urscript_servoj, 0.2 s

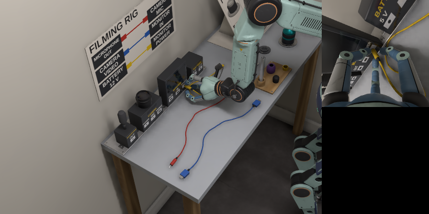R joints -17 51 119 -139 64 -4, 558 38 38, 84 -34 -43, -40 16 -90, 25, tips 0 -20 146, 18 10 147, -18 11 147. Torso joints 280. Base. Camera 233 1287 1309, 24 -64 -73, -96 -25 -9
servoj([-0.3045, 0.8944, 2.0777, -2.4268, 1.1209, -0.0616])
rq_move(211)
set_thumb([0.000, -0.020, 0.146])
set_index([0.018, 0.010, 0.147])
set_middle([-0.018, 0.011, 0.147])
set_torso([0.280])
set_base([0.000, 0.000, 0.0000])

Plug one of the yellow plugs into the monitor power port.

servoj([-0.3049, 0.8951, 2.0772, -2.4258, 1.1213, -0.0626])
rq_move(227)
set_thumb([0.000, -0.016, 0.147])
set_index([0.013, 0.007, 0.147])
set_middle([-0.013, 0.008, 0.147])
